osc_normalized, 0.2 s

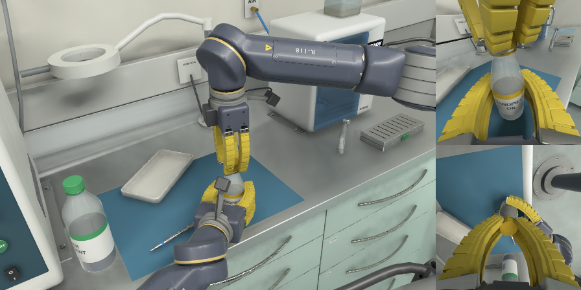R 602 133 132, 0 1 -100, -100 -1 0, 20. L 622 121 52, 84 -52 -12, -53 -85 0, 38. Camera -9 295 581, 83 -18 -53, -26 -96 -7

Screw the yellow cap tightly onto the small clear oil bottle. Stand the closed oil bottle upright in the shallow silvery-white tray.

[0.002, -0.002, 0.037, 0.008, 0.002, 0.041, 0.04, 0.000, 0.000, 0.000, 0.000, 0.000, 0.000, 0.46]
